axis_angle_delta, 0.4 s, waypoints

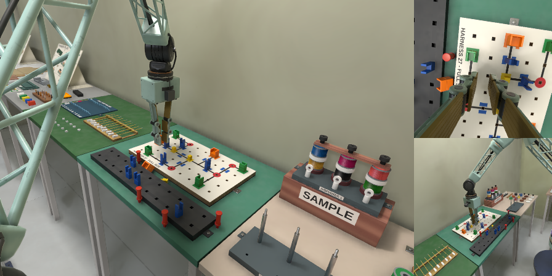R 683 480 81, 1 1 -100, 100 0 1, 24. Base. Camera 103 -249 530, 69 58 -43, 67 -74 7

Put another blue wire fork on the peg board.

position: -12.9 0.4 -0.4; rotation: -0.27 0.96 0.04 0.9
base: 0.0 0.0 0.0
